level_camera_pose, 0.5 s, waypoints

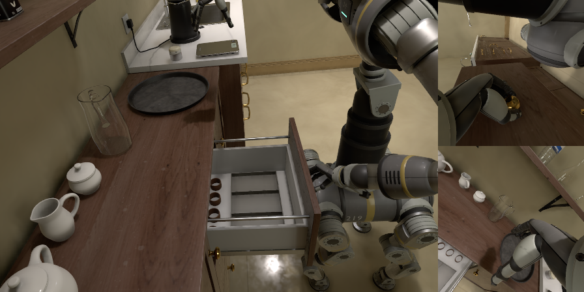R -45 264 868, 0 100 0, -100 0 3, 81, tips 13 -10 103, 18 89 104, 3 90 105, -11 90 102, -24 88 86. L 226 765 695, -71 70 2, -3 0 -100, 24, tips 12 -20 105, 19 -58 106, 2 -57 106, -11 -48 102, -23 -50 92. Camera 860, -7 63 78, 99 11 0
R489566467500600500400500503081t500500500i500500500m500500500r500500500l500500500 L556691424429570502497500400024t500500500i500500500m500500500r500500500l500500500

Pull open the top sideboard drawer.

L563691424429571503497501400010t501492498i499507498m501506497
